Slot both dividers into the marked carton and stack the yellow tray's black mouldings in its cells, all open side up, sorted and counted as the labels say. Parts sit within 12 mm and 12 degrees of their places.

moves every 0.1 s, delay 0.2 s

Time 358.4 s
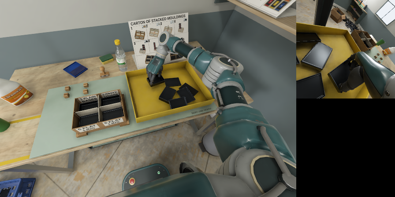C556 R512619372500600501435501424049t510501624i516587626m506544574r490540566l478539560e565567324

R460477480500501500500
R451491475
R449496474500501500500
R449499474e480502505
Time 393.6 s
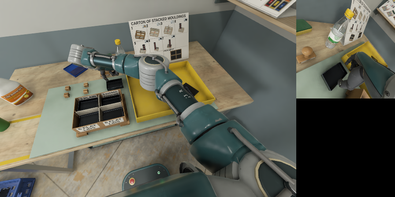C556 R448621372500600500575500566038t515511624i515583625m506543574r490540566l478539560e505567321

R500505499
R498515499
R497524498500501500500
R498526498
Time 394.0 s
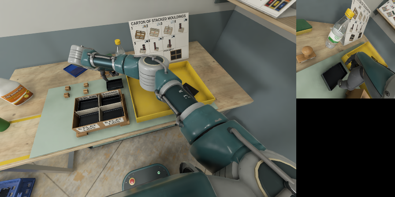C556 R448623372500600500575500567038t515510624i515583625m506543574r490540566l478539560e504568320

R499525499
R500524499
R500520498
R501514498
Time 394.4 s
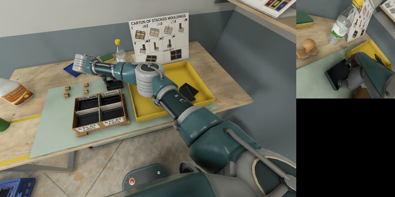C556 R448634372500600500575500566038t515510624i515583625m506543574r490540566l478539560e501573318

R500507499
hold
hold
hold
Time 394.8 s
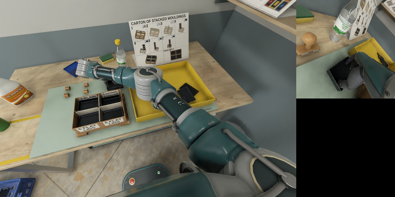C556 R448638372500600500575500566038t515510624i515583625m506543574r490540566l478539560e501575317

hold
hold
R501500499
hold
hold
R501500498
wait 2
Rt498491500i504509500
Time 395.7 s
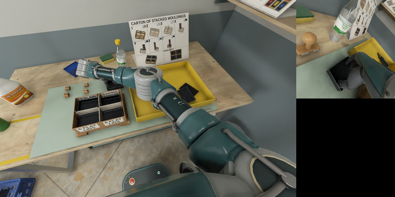C556 R448638372500600500575500566038t516510624i515583625m506543574r490540566l478539560e501576317

Rt497487500i504506501
Rt497487500i504510500
Rt498488499i503507500
R500499499t498487498i503509499
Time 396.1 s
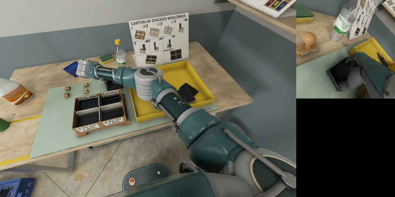C556 R448638372500600500575500566053t513499625i519590626m506543574r490540566l478539560e501576317

Rt497484496i504511498
Rt497480494i504511498
Rt498483495
Rt499488496i502511498
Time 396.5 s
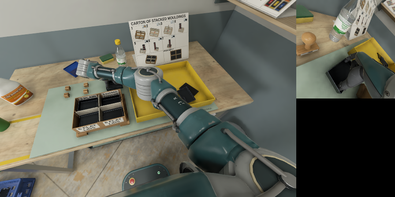C556 R448638372500600500575500566054t512498625i522591626m506543574r490540566l478539560e501576317

Rt501492497i501511498
Rt502495498i499511498
hold
hold
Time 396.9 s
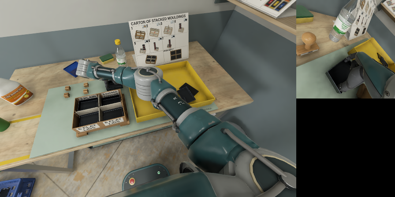C556 R448638372500600500575500566054t513499625i522592626m506543574r490540566l478539560e501576317

R501492499t500490499i499511498
R501483499500498500500t500487498
R500474500500490500500t499483496i499511497
R500470500500481500500t499479494e524483515
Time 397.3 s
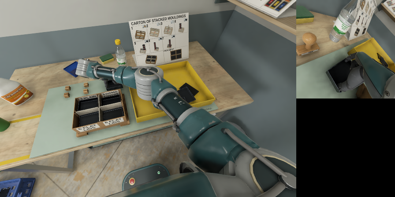C556 R448634372500600500574500568054t513500625i520594626m506543574r490540566l478539560e503574318

R500470499500472500500t500480494i501511497e532480518
R501473499500467500500t501483495i503511498
R500475499500464499500
R500475500500464499500
